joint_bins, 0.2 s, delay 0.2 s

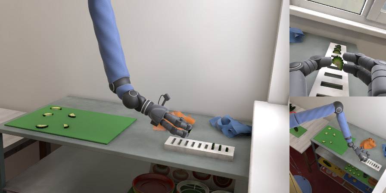R joints -20 101 -77 91 -53 -30 -34, -212 -1078 78, -72 -60 -35, -68 72 16, 24, tips 0 -25 159, 15 20 159, -15 23 160. Torso joints 862. Base. Camera -1106 -301 515, 82 -51 -26, -52 -85 5

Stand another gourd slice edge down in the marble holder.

126 122 126 117 128 127 125 16 128 128 128 128 128 128 128 128 128 128 128 128 128
